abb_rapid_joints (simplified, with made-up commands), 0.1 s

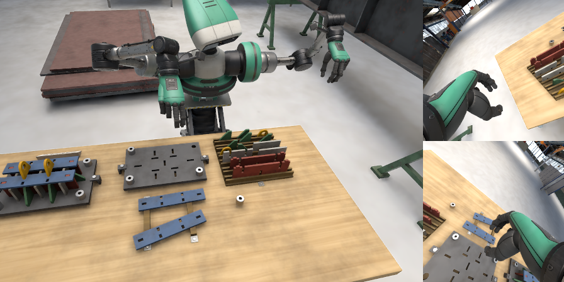R joints 141 51 -97 100 91 -85 47, 540 -188 286, 0 -1 -100, 100 2 0, 41, tips 14 19 125, 24 75 125, 6 75 125, -10 40 66, -21 39 59. L joints -38 79 103 112 98 -99 18, 359 447 297, 10 -11 -99, -99 -5 -9, 41, tips 15 -19 124, 24 -75 125, 6 -75 125, -10 -40 67, -21 -39 60. Torso joints 187. Base. Camera 1193 -227 794, -71 17 -68, 19 98 4
T_ROB_R: MoveAbsJ [140.5,50.9,-96.5,99.5,90.9,-84.7,47.3], v10, fine, tool0;
T_ROB_R: g_MoveTo 41.5;
T_ROB_R: Set_thumb [14.4,18.5,124.7];
T_ROB_R: Set_index [24.0,75.0,125.0];
T_ROB_R: Set_middle [6.2,75.0,125.2];
T_ROB_R: Set_ring [-10.2,39.8,66.2];
T_ROB_R: Set_little [-21.2,39.4,59.3];
T_ROB_L: MoveAbsJ [-37.9,78.6,102.8,112.4,97.8,-99.5,18.1], v10, fine, tool0;
T_ROB_L: g_MoveTo 41.3;
T_ROB_L: Set_thumb [15.1,-18.8,124.1];
T_ROB_L: Set_index [23.6,-75.0,125.2];
T_ROB_L: Set_middle [6.5,-75.3,125.1];
T_ROB_L: Set_ring [-9.7,-40.3,66.5];
T_ROB_L: Set_little [-20.9,-39.4,59.7];
Set_torso [187.0];
Set_base [0.0,0.0,0.0];

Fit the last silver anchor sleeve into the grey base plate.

T_ROB_R: MoveAbsJ [140.5,50.9,-96.6,99.6,90.8,-84.7,47.3], v20, fine, tool0;
T_ROB_R: g_MoveTo 41.9;
T_ROB_R: Set_thumb [14.5,18.5,124.7];
T_ROB_R: Set_index [24.0,75.0,125.4];
T_ROB_R: Set_middle [6.1,75.5,125.6];
T_ROB_R: Set_ring [-10.2,39.7,66.2];
T_ROB_R: Set_little [-20.8,39.5,59.4];
T_ROB_L: MoveAbsJ [-29.8,77.4,94.9,110.3,96.9,-97.1,17.8], v400, fine, tool0;
T_ROB_L: Set_thumb [15.2,-18.5,124.1];
T_ROB_L: Set_index [23.5,-75.3,125.1];
T_ROB_L: Set_middle [6.5,-75.5,125.0];
T_ROB_L: Set_ring [-9.7,-40.4,66.7];
T_ROB_L: Set_little [-21.5,-39.4,59.6];
